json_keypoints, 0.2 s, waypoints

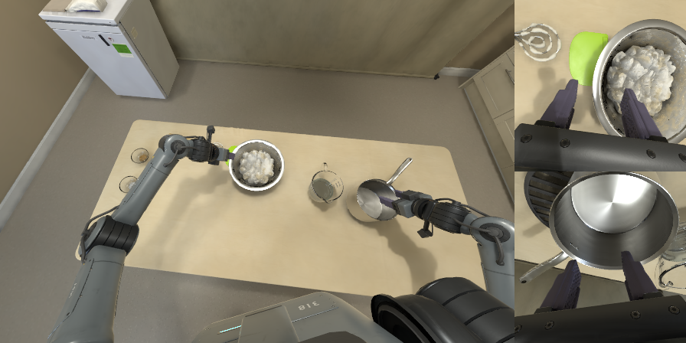R 237 -561 944, 46 -11 -88, -10 98 -17, 55. L 588 42 917, 30 -33 -89, -49 -86 16, 58. Base. Camera 214 -13 1613, 35 -9 -93, -24 -97 0
{"right": {"points": [181.2, -548.8, 1050.2, 240.5, -598.3, 950.9, 232.6, -524.7, 938.0]}, "left": {"points": [552.2, 82.1, 1024.5, 569.3, 8.7, 923.4, 607.3, 75.8, 911.2]}, "base": [0.0, 0.0, 0.000]}

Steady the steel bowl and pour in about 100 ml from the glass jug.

{"right": {"points": [208.0, -524.7, 1049.0, 277.8, -569.8, 954.6, 250.2, -503.6, 932.4]}, "left": {"points": [555.0, 80.9, 1019.8, 570.7, 7.5, 918.4, 609.2, 74.2, 906.1]}, "base": [0.1, -0.2, 0.001]}
